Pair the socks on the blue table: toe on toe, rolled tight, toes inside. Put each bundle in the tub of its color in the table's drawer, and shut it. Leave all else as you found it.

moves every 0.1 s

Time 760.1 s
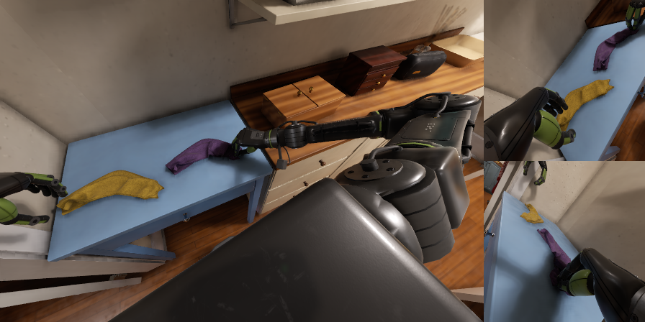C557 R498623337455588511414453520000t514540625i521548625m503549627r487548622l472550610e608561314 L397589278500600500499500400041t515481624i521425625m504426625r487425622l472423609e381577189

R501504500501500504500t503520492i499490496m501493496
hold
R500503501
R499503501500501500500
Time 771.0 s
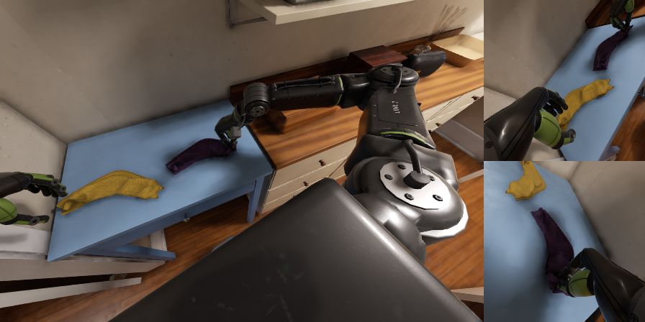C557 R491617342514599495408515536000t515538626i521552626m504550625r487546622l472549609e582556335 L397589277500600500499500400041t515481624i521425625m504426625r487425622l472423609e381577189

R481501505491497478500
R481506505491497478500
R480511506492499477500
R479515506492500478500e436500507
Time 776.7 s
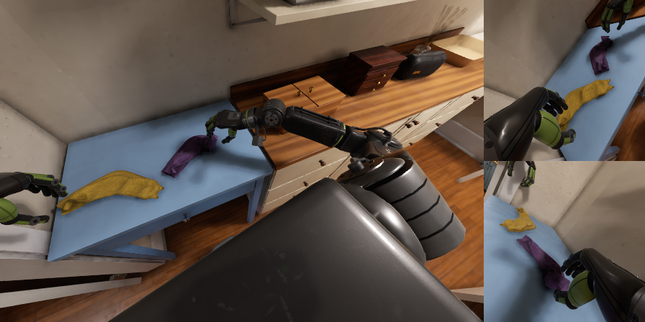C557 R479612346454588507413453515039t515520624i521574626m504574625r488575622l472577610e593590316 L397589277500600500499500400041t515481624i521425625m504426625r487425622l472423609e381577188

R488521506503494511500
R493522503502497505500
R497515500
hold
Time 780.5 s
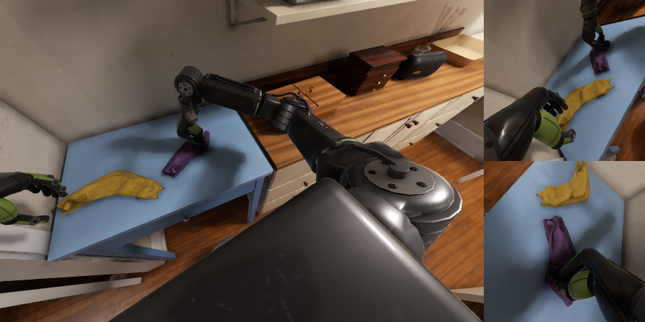C557 R463618347542590510412544479001t515535625i522551626m504551626r487547621l472549609e535578338 L397589277500600500499500400041t515481624i521425625m504426625r487425622l472423609e381577188

R488506492506489480500
R488507492506488480500
R488508492507488482500e460482491
R493505495504492490500
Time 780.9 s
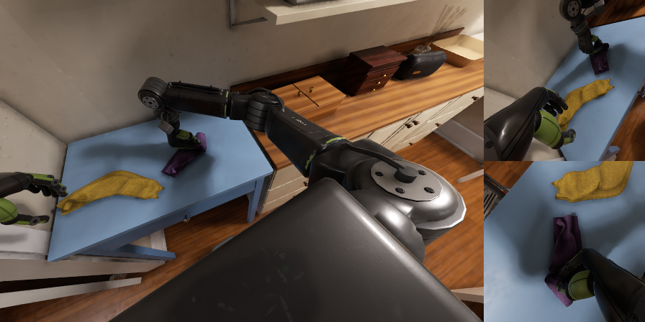C557 R458620345564572528434570471001t515535625i522551626m504551626r487547621l472549609e516571335 L397589277500600500499500400041t515481624i521425625m504426625r487425622l472423609e382577189

hold
R501501500500500500500
hold
R501501499
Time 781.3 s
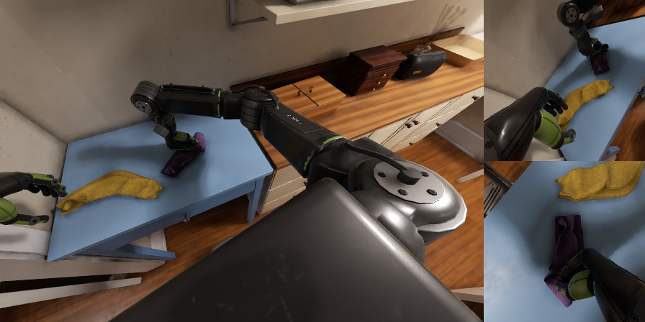C557 R457620345565569530437572471000t515535625i522551626m504551626r487547621l472549609e514570334 L397589277500600500499500400041t515481624i521425625m504426625r487425622l472423609e381577189

hold
hold
R500500499t501515495i498491497
R499499499t501509497i498497499m500502499r499505501l499505501
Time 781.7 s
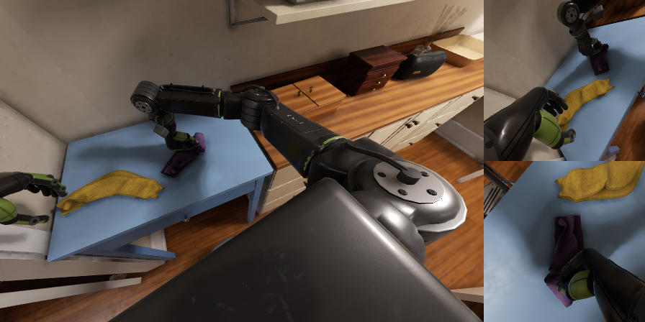C557 R457619345565570530437572471001t515535625i522551626m504551626r487547622l472549609e514570334 L397589277500600500499500400041t515481624i521425625m504426625r487425622l472423609e381577189

R498498498500500501500t500498499i499508500m500511500r500511500l499514501
R498497498499500503500t500491499i499516500m500513499r500523502l500521501
R497493498498500506500t500489500i500517500m500515500r500517501l501516500
R496490498496500510500t500491500i500512499m500509500r500510499l502507499
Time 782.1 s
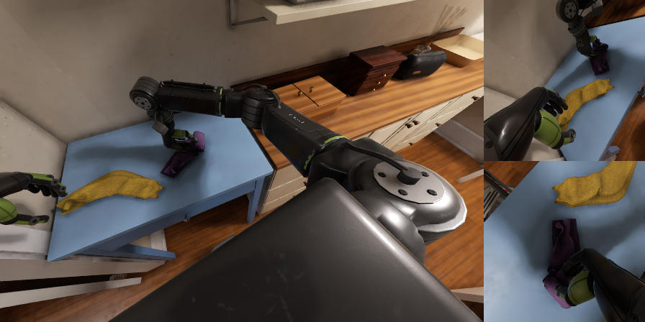C557 R456617344561574528432567469025t515527624i521567626m504566625r487568623l472569610e515570335 L397589277500600500499500400041t515481624i521425625m504426625r487425622l472423609e382577189

R498487498493500515500t500496500i500504499l501503499
R503485500490500520500t500499500
R509485504488500526500
R514486507487500529500
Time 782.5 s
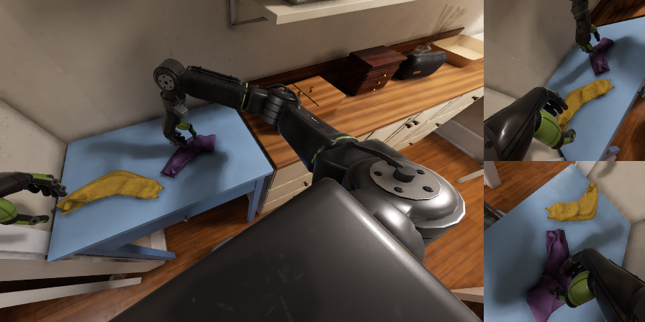C557 R456611344531594515415535460029t515525624i521568625m504568625r487568621l472571609e529573338 L397589277500600500499500400041t515481624i521425625m504426625r487425622l472423609e382577189

R521489509487500530500
R525493510486500530500
R527497512486500530500e558523488
R526499512487501528500e550521485
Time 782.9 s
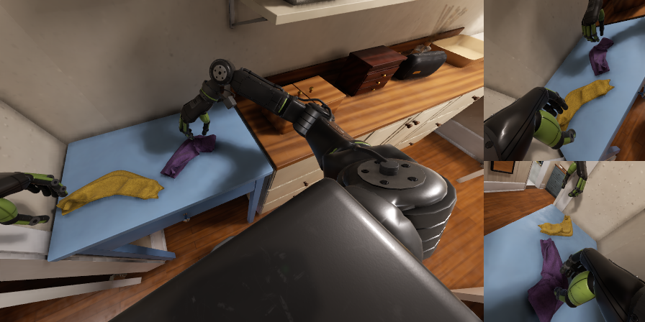C557 R464608348486599494410485458029t515525624i521568625m504569625r487568621l472571609e554583336 L397589277500600500499500400041t515481624i521425625m504426625r487425622l472423609e381577188

R517501508492501518500
R506502502
hold
hold
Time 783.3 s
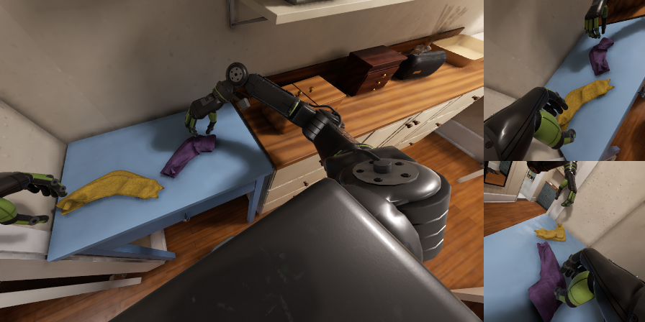C557 R467607349476596489412474460029t515525624i521568625m504568625r487568621l472571609e562586334 L397589277500600500499500400041t515481624i521425625m504426625r487425622l472423609e381577189

hold
hold
R509505500498509506500t500493500i500507500m500507500r500507500l500507500
R517509501497517512500
R521511501497519513500
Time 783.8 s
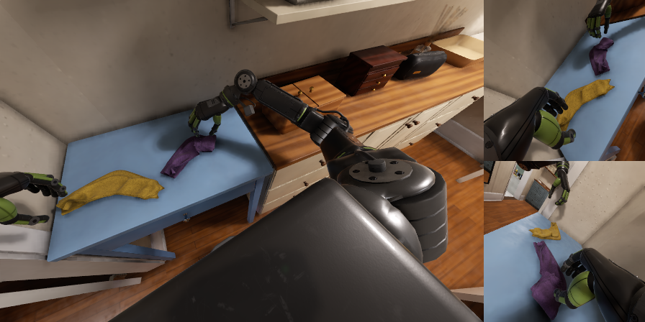C557 R470609349467594490411465472039t515520624i521574625m504574625r487574621l472576609e571589329 L397589277500600500499500400041t515481624i521425625m504426625r487425622l472423609e382577189

R518512500498517512500t500498500
R513514499498514510500
R508517500498510507500
R503519500499506504500
